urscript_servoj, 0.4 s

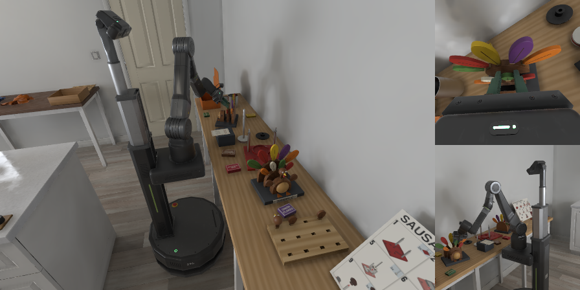R joints -66 37 103 -65 45 142, 423 399 153, 68 -5 -73, -33 -91 -25, 27. Torso joints 455. Base. Camera 107 -1051 744, 13 84 -53, 98 -19 -5
servoj([-1.1514, 0.6491, 1.7933, -1.1376, 0.7780, 2.4801])
rq_move(193)
set_torso([0.455])
set_base([0.000, 0.000, 0.0000])

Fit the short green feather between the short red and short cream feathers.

servoj([-1.1487, 0.6724, 1.7957, -1.1630, 0.7657, 2.5127])
rq_move(255)
